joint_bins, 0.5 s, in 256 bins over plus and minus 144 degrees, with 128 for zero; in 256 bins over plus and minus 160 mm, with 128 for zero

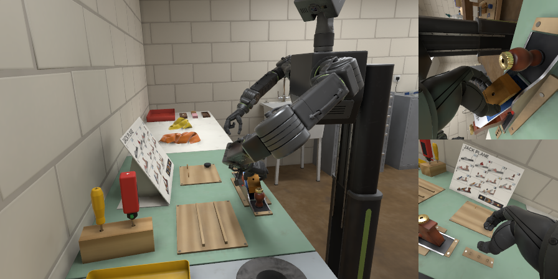R joints 53 101 -85 139 51 -24 59, 347 -279 1029, -3 37 -93, 100 8 0, 32, tips 12 17 104, 20 62 105, 5 62 106, -8 34 56, -18 34 49. L joints 67 47 -108 112 124 -47 -152, 293 44 933, 10 -70 -71, 99 15 0, 42, tips 13 -11 104, 20 -66 105, 5 -66 105, -8 -36 47, -18 -35 43. Torso joints 842. Base. Camera 420 1017 1357, 4 -96 -27, -100 -3 -3

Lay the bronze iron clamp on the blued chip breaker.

128 128 128 128 128 128 128 104 128 128 128 128 128 128 128 128 128 128 128 128 128 128 128 127 126 128 126 128 128 128 88 128 128 128 128 128 128 128 128 128 128 128 128 128 128 128 128 128 128 128
